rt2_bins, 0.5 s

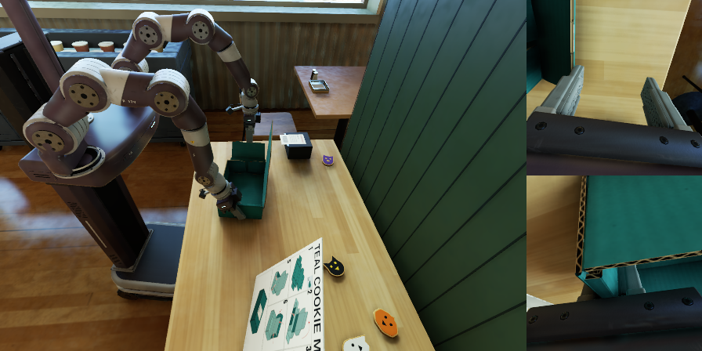R 494 -108 803, 47 1 -88, -3 100 0, 14. L 479 278 879, 1 -6 -100, -3 100 -6, 75. Base. Camera 598 -668 1545, -4 72 -69, 100 9 3

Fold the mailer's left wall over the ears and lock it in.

0 128 128 128 128 128 128 218 130 61 140 52 126 129 52 128 128 128
